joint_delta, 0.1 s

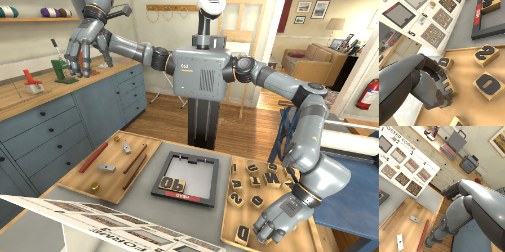R joints 86 91 -46 103 -88 89 -145, 508 -233 393, 0 0 -100, 100 0 0, 96, tips 17 -13 122, 29 106 123, 6 107 125, -18 107 121. L joints 47 72 -51 83 102 -51 -33, 644 357 33, 0 0 -100, -72 69 0, 46, tips 17 -16 124, 26 -78 125, 6 -78 125, -13 -40 65. Torso joints 649. Base. Camera 945 201 538, -80 -23 -55, -29 96 2

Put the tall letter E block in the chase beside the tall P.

R500501500501501500500500 L506509506508502490508485t501487498i499508499m500508498r500500497 B500500500
